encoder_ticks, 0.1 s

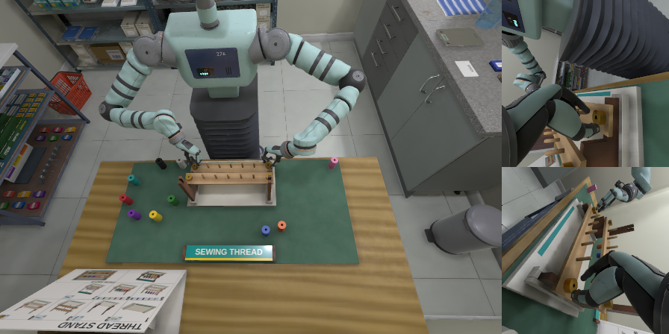R joints 30 51 -47 135 53 -74 17, 375 -106 104, 42 -10 -90, 31 95 4, 11, tips 13 23 105, 13 57 105, 6 37 62. L joints 41 72 -53 111 136 -67 -89, 376 202 103, 30 -29 -91, 60 80 -5, 12, tips 12 -22 104, 13 -57 105, 6 -36 62. Torso joints 329. Base. Camera 830 177 913, -48 -5 -88, -1 100 -5
2391,2632,1510,3579,2650,1210,2238,11,13,23,105,13,57,105,6,37,62,2514,2872,1443,3306,3598,1289,1037,12,12,-22,104,13,-57,105,6,-36,62,329,0,0,2048

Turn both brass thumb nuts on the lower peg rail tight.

2447,2712,1476,3528,2814,1394,1957,18,13,18,105,12,61,105,6,37,62,2469,2939,1431,3429,3344,1559,1276,18,13,-18,104,13,-61,105,6,-37,62,329,0,0,2048
